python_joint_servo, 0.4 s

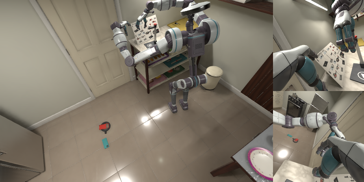R joints 136 -2 -88 84 114 -55 -13, 563 396 1184, 1 4 -100, -11 99 4, 55, tips 21 20 153, 34 95 155, 9 96 155. L joints 43 62 27 97 103 -80 -25, 637 565 1161, 30 -39 -87, -76 45 -46, 119, tips 21 14 152, 30 -130 154, 6 -130 154. Torso joints 421. Base. Camera -1068 736 1976, 63 -5 -77, -22 -97 -11
right.servo_j([2.377, -0.029, -1.537, 1.460, 1.995, -0.954, -0.222])
right.gripper.move(0.055)
right.move_thumb(0.021, 0.020, 0.153)
right.move_index(0.034, 0.095, 0.155)
right.move_middle(0.009, 0.096, 0.155)
left.servo_j([0.744, 1.074, 0.474, 1.693, 1.794, -1.390, -0.430])
left.gripper.move(0.119)
left.move_thumb(0.021, 0.014, 0.152)
left.move_index(0.030, -0.130, 0.154)
left.move_middle(0.006, -0.130, 0.154)
torso.move(0.421)
base.move(0.000, 0.000, 0.000)

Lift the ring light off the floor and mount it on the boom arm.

right.servo_j([2.366, -0.052, -1.498, 1.383, 2.065, -1.029, -0.218])
right.gripper.move(0.056)
right.move_thumb(0.021, 0.019, 0.154)
right.move_index(0.034, 0.096, 0.155)
right.move_middle(0.009, 0.096, 0.154)
